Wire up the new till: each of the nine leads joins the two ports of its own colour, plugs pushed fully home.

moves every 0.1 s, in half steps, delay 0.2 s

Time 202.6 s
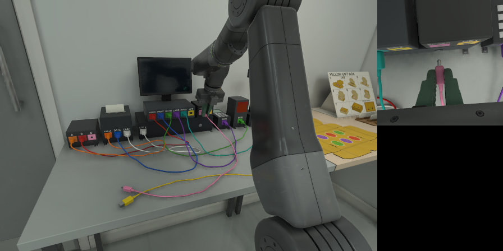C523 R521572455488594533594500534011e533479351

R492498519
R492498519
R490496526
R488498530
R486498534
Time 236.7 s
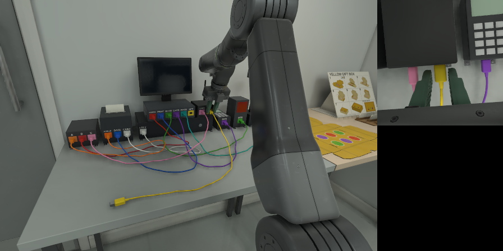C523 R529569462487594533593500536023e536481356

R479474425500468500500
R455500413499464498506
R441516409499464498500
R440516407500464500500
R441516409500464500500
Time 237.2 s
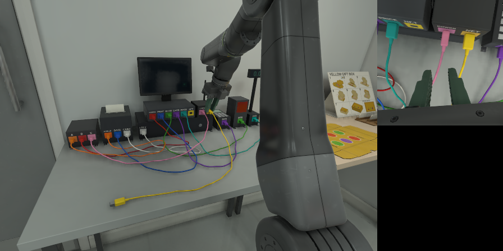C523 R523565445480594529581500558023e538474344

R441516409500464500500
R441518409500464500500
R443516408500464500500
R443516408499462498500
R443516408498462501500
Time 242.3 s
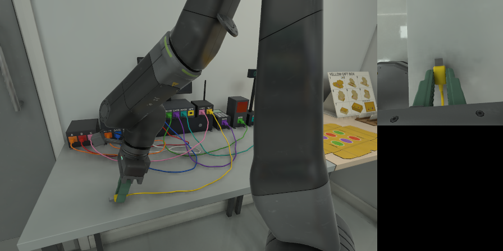C523 R458592346469594487461500592016e520467311

R540468580500538500500
R545478589500538500500
R547482590501538502500
R546480588503538500500
R546480588502538499500
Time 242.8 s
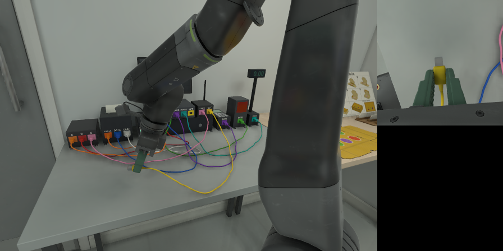C523 R467581364465594498493500600016e530465310

R548480587502538499500
R549480589501538502500
R547480590501538502500
R546480588500538500500
R548480587502538499500
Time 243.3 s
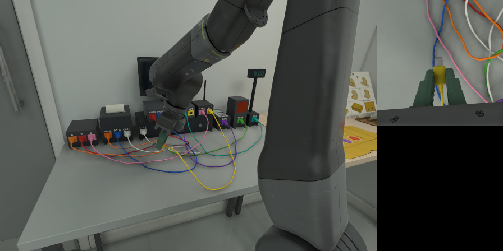C523 R480576389466593510529500596016e532465315

R548480587502538499500
R548478587503540500500
R548480587501540502500
R548478587501538502500
R548480587502538499500
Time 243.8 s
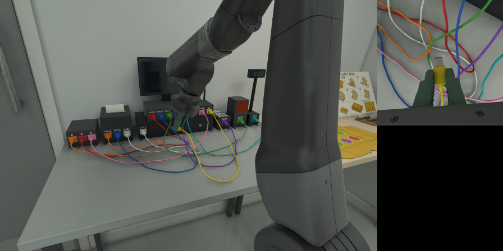C523 R493570413472593522561500579016e532467323

R549478586502538499500
R548482584500538500500
R543492578501536502500
R536504568503532500500
R519524546502528499500
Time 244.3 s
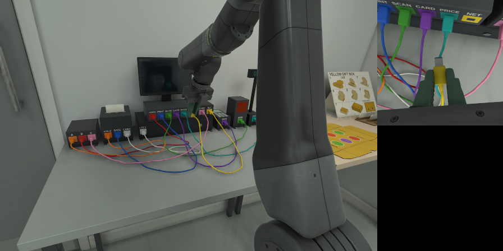C523 R506565436481593530585500552016e532471335

R503538526502522499500
R495528517503512500500
R494510515501504502500
R496502511
hold
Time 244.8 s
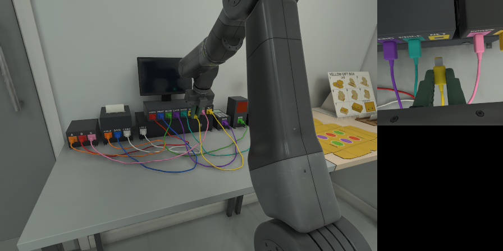C523 R509572447488593535594500535016e530475344

hold
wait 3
R499498496
hold
hold
hold
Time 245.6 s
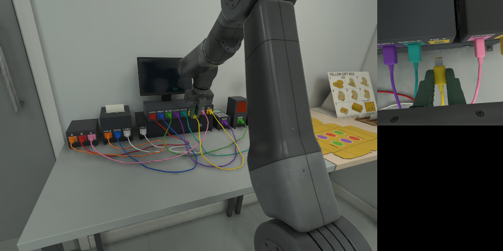C523 R508572448487593534594500535016e529476346

R499500511
R497500522
R496500524
R494498522
R493498521
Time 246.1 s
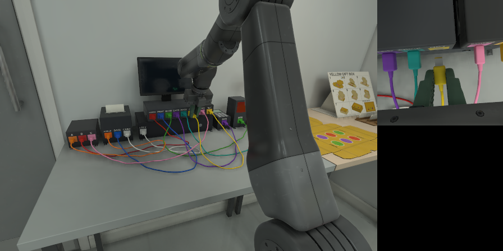C523 R508572452487593534594500535016e528478349

R492500519
R492498519
R490498523
R489498529503500500500
R489498529
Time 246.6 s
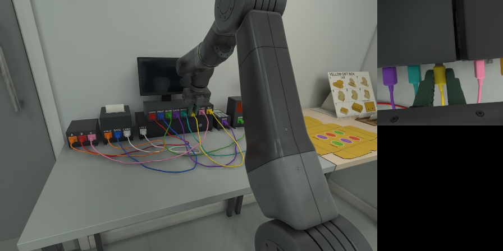C523 R506572455488594533594500535016e527480352

R489498529
R490498526
R494498512506500501500
R502498499
R502498496503500500500
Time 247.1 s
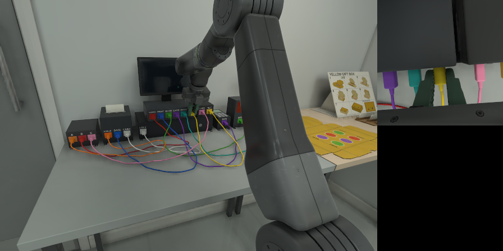C523 R506572456489594531594500534016e526482354

hold
R500498497
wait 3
R502498496
hold
hold
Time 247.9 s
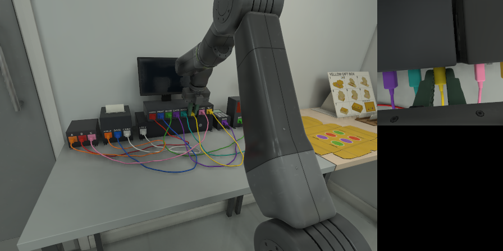C523 R506572456489594532594500534016e527481353

R502498493500500500510
R502498493500500500507
hold
hold
hold
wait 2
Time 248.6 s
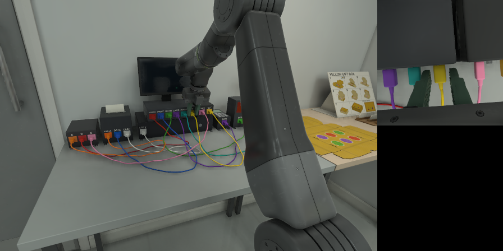C523 R506572455489594533594500534023e527480352

hold
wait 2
R500498500
hold
R500498500
R500498500
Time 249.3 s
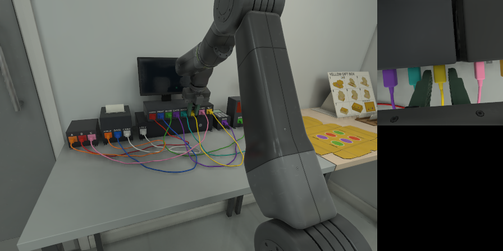C523 R506572456489594532594500534023e527481352

hold
hold
R502486493
R505472486
R510454474
R516444462
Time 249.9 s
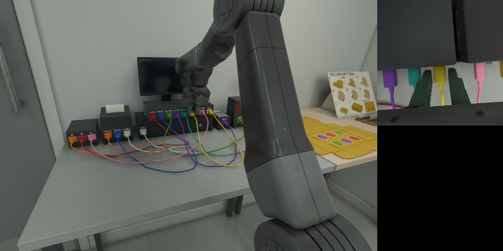C523 R506571455489594532594500534023e527480352

R521444446
R524450433500500500540
R528458422500500500540
R530464418500500500540
R530470421500500500540
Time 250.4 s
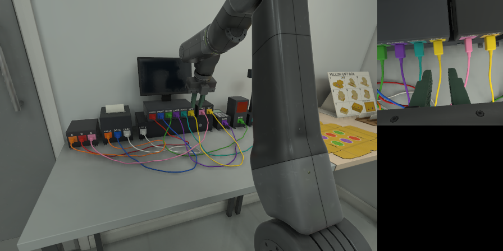C523 R511558444489594533594500534023e532472338

R526474429498500501540
R518482448497500500530
R513488467
R505494483
R502496493
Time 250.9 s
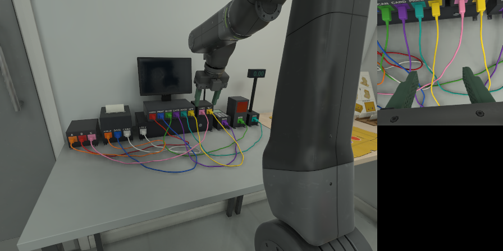C523 R518550424488594532594500534063e539465318

hold
hold
hold
hold
hold
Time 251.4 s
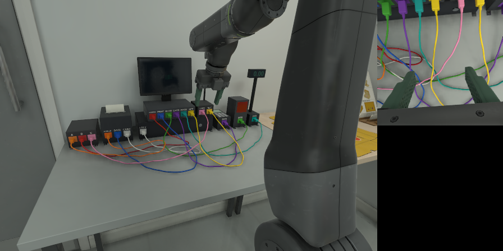C523 R518550423489594532594500534070e540465318

hold
hold
hold
hold
hold
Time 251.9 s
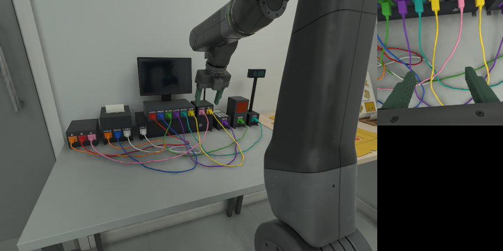C523 R518550423489594532594500534070e540465318

done
